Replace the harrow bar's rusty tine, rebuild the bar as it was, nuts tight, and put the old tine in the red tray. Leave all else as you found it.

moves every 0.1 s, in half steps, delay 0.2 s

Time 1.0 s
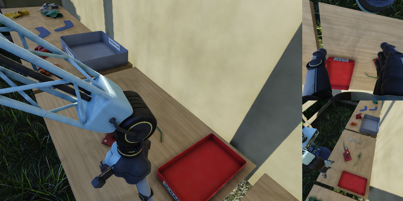C540 R495634311499600500432500573153t500408676i530590678m500590678r470590678e413492274

hold
R496488511
R490470526500502500500
R486448547
R480432560500504500500
R478422569
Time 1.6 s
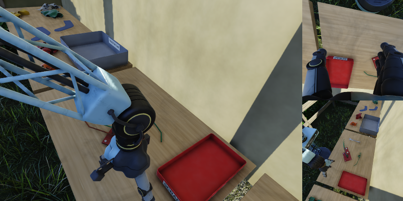C540 R494630314500600500433500574153t500408676i530590678m500590678r470590678e412491275

R474420572500504500500
R477420573500504500500
R477420573500504502500
R476420571500504502500
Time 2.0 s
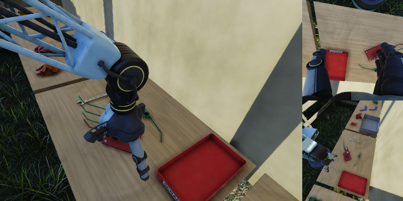C540 R489615328500600500435501576153t500408676i530590678m500590678r470590678e403486280

R476420571
R476420571502504500500
R479420573
R476420571500504500500
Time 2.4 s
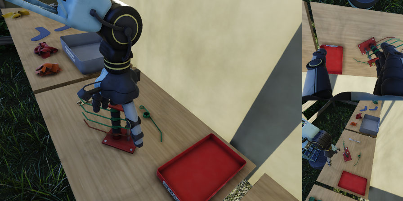C540 R484598343500600500437500577153t500408676i530590678m500590678r470590678e396484285

R477420573500504502500
R476420571500504502500
R478420571
R478422569500504500500
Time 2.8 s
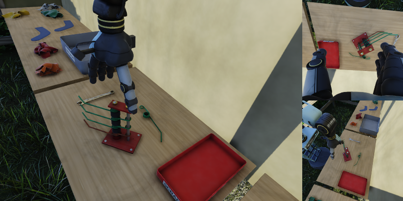C540 R480583357500600500439500579153t500408676i530590678m500590678r470590678e392482289

R478424569
R480436558500504500500
R486452545
R492472526
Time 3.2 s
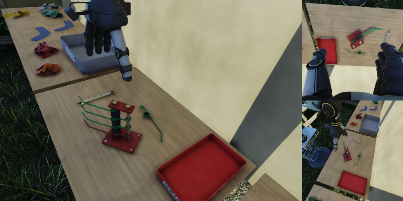C540 R475564373500600500441500581153t500408676i530590678m500590678r470590678e392483293

R498488511
hold
hold
Ri500501500r500501500
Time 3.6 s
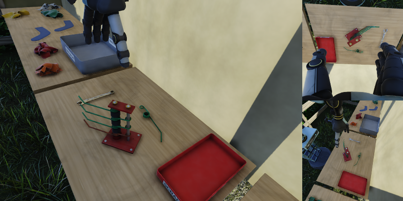C540 R474559378500600500442500581153t500408676i530590678m500590678r470590678e393483295

Ri500507497r500507497
Ri500517491r500517491
Ri500524487r500524487
Ri500522487r500522487
Ri500517488r500517488
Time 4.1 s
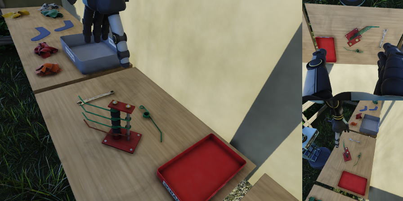C540 R474559378500600500442500581153t500408676i530600673m500590678r470600673e393483295

hold
hold
Ri500505496r500505496
R500498500500504500500t500502500i500506495m500498500r500506495
R507492503500514500500t500506500m500495500
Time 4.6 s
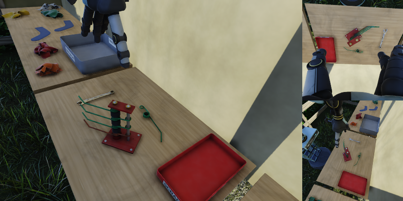C540 R474559378500600500442500581153t500407676i530619662m500590678r470619662e393483295

R513486506500524500500t500509500m500492500
R518486507500532502500t500510500m500490500
R518484507502534502500t500510499m500490499
R518484507500534500500t500509499m500489499
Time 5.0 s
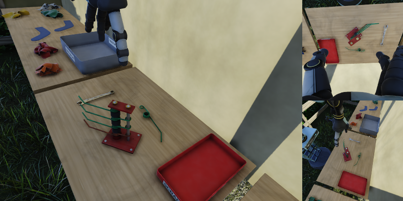C540 R476558378500600500452500588146t500415676i530623658m500583679r470623658e394484296

R518482507500534500500t500507500m500489500
R516484507500534500500t500506500m500489500
R517484505500534500500t500506500m500489500e515506505
R518482507500532500500t500507500m500489500e517508505
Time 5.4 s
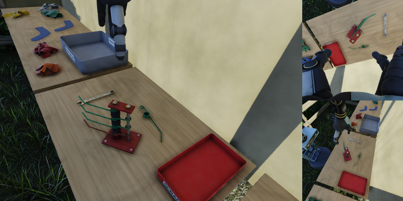C540 R479554380500600500476500597122t500424676i530623658m500570678r470623658e397485298

R519484507500532500500t500508500m500489500
R518484507500534500500t500508499m500488500
R516482507500534500500t500509500m500488500
R518482507500534500500t500509500m500488495
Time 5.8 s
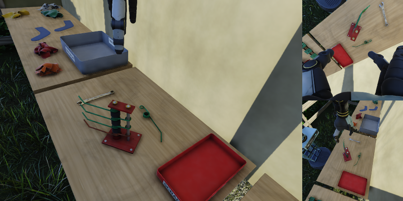C540 R483551381500600500500500600102t500432676i530623658m500557678r470623658e400487300

R519486505500532500500t500509500m500488490
R515486505500530500500t500509500m500489485
R511486506500524500500t500509500m500490487
R507492503500514500500t500509499m500490492
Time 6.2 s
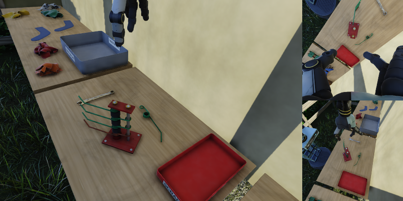C540 R487547382500600500524500597076t500441676i530623658m500541671r470623658e403488303

Rt500510494m500491496
Rt500511489m500498499
Rt500512485m500497499
Rt500511487m500498500
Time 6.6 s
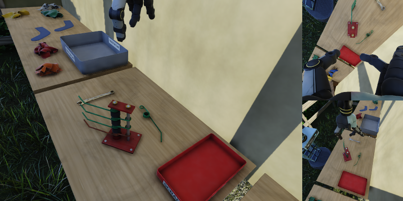C540 R488546383500600500532500595053t500453673i530623658m500529660r470623658e404489304

Rt500510491
R500500500t500508496
Rt500502502
Rt500498504i500499500m500492497r500499500
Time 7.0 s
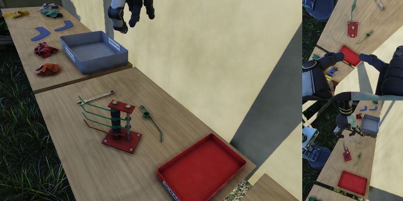C540 R488546383500600500532500595038t500467658i530623658m500527660r470623658e404489304

Rt500503500i500501499m500499500r500501499
R498500502i500502498m500501500r500502498
R496500503t500504498i500503497r500503497 B500500498
R496500503i500504496r500504496 B501500496
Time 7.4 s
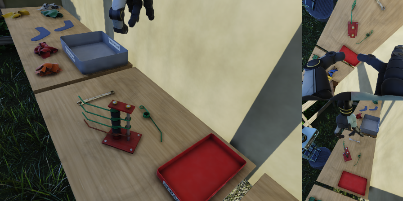C540 R488546383500600500532500595032t500468660i530621661m500523659r470621661e404489304

R494500503i500504496r500504496 B501500493
R493500505500498500500i500503497r500503497 B501500491
R487500508 B502500489
R484498513502496500500 B502500488
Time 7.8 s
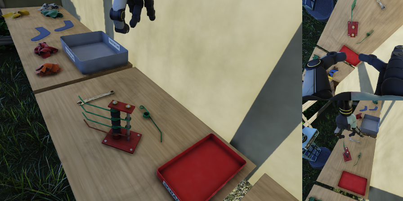C540 R489546382500600500533500594032t500471658i530621661m500526660r470621661e404489304

R483500517500496500500i500503497r500503497 B502500486
R477500520500496500500 B503500484
R474498523500496500500i500503497r500503497 B503500482
R472500527500494500500i500503497r500503497 B503500481
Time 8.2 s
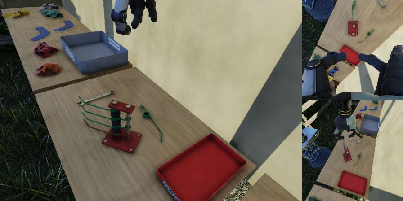C540 R490546380500600500534500594033t500471658i530619662m500526660r470619662e404488303

R468500528500492500500i500506494r500506494 B503500480
R465498531500492500500 B504500478
R466500535500492500500 B504500477
R464500537500492500500 B504500476
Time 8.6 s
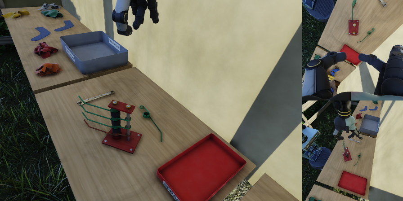C540 R491546379500600500535500594033t500471658i530618663m500526660r470618663e405488302

R460500540500492500500 B504500476
R459500542500492500500 B504500475
R457500542500490500500 B504500475
R455500543502490502500 B504500474
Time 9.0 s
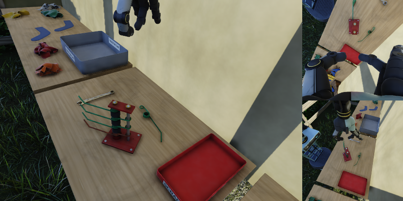C540 R492546377501600500536500593033t500471658i530619662m500526660r470619662e406487300

R455500545502490502500 B504500475
R457500544500490500500 B504500475
R456498547500490500500 B504500476
R456498547500490500500 B504500476
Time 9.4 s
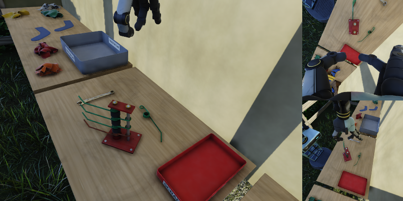C540 R492546377500600501536499593033t500471658i530619662m500526660r470619662e407486299

R459500544500490500500 B504500477
R459500542500492500500 B504500477
R460500540500492500500 B504500479
R460500540500492500500 B503500480
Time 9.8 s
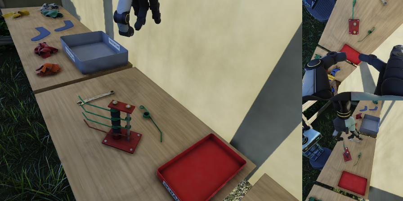C540 R492546377500600500536500593033t500471658i530619662m500526660r470619662e408486298

R464500539500492502500e499502504 B503500482
R466500537502492502500 B503500483
R470500534502492500500 B503500486
R471500532500492500500 B502500487
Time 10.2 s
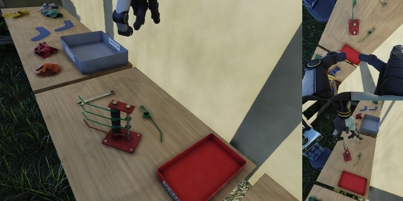C540 R491546378500600500536500593033t500471658i530619662m500526660r470619662e409486297

R473498529500494500500 B501500489
R480500524500496500500 B501500491
R481500520500496500500 B501500493
R483500519500496500500 B501500495
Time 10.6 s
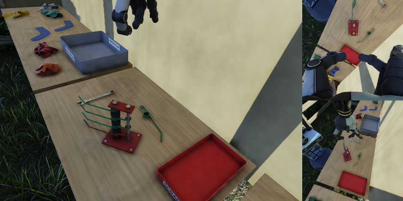C540 R490546380500600500535500594033t500471658i530619662m500526660r470619662e409485297

R488500514500496500500
R490498510
R493500507
R495500507500498500500
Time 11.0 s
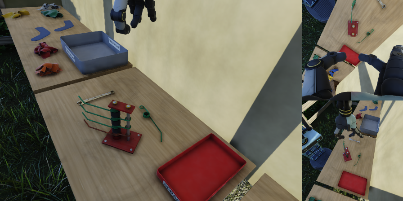C540 R489546382501600500533500594033t500471658i530619662m500526660r470619662e409485297

hold
hold
hold
hold
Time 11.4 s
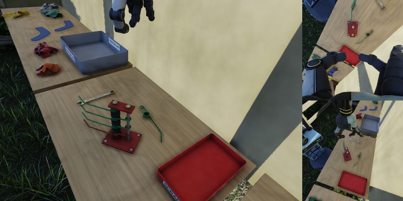C540 R488546383501600500532500595033t500471658i530619662m500526660r470619662e409486298

R500504500
R500512500e500512500
R500522500e500524500
R500530500e500534500
R500538500e500538500
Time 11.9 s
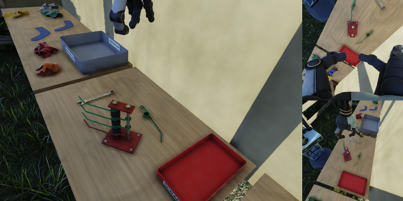C540 R488547383501600500532500595033t500471658i530619662m500526660r470619662e409486298

R500546498e500542500
R500554498e500544500
R500550500e500544500
R500544500e500544500
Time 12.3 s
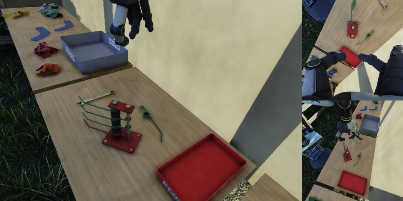C540 R488556383501600500532500595033t500471658i530619662m500526660r470619662e409494298

R500544500e500544500
R500546498e500544500
R500542500e500544500
R500540500e500544500
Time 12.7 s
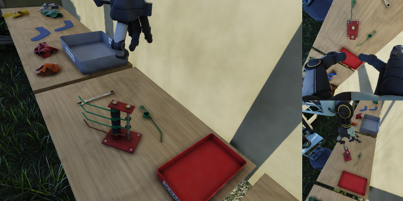C540 R488567383501600500532500595033t500471658i530619662m500526660r470619662e409503298

R500544500e500544500
R500544500e500544500
R500544500e500544500
R500542500e500544500
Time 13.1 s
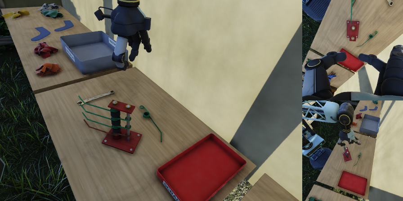C540 R488576383501600500532500595033t500471658i530619662m500526660r470619662e409512298

R500544498e500544500
R500542500e500544500
R500544500e500544500
R500542500e500544500
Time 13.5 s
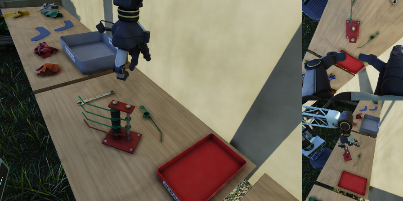C540 R488585383501600500532500595033t500471658i530619662m500526660r470619662e409521298

R500542498e500544500
R500542500e500544500
R500544500e500544500
R500546500e500544500
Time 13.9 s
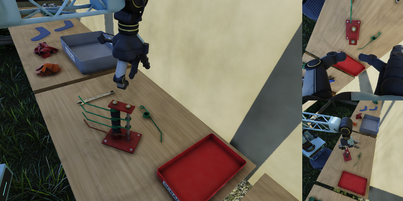C540 R488594383501600500532500595033t500471658i530619662m500526660r470619662e409530298

R500542498e500544500
R500544500e500544500
R500542500e500544500
R500544500e500544500
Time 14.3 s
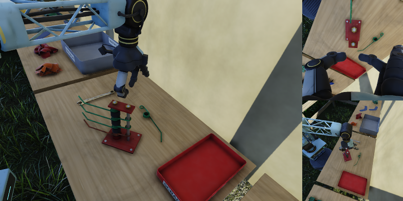C540 R488603383501600500532500595033t500471658i530619662m500526660r470619662e409540298

R500542500e500544500
R500540500e500544500
R500532500e500544500
R498522500e500534500
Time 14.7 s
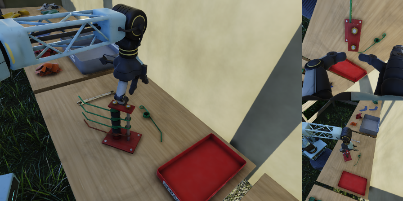C540 R488611383501600500532500595033t500471658i530619662m500526660r470619662e409549298

R498512500e500518500
hold
hold
R502504500500526502500
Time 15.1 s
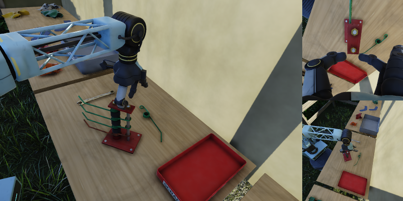C540 R488616383501600500532500595033t500471658i530619662m500526660r470619662e409556298

R502506500499554504500
R502506500499574506500
R502504500499584506500
R502504500499590506500
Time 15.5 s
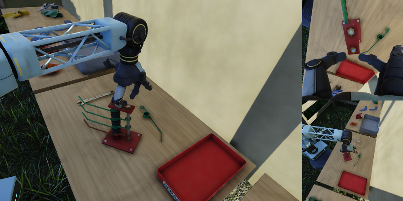C540 R488616383499600500555501584033t500471658i530619662m500526660r470619662e410556299

R500506500499590508500
R500508500499590508500
R502506500499590506500
R500506502499590506500
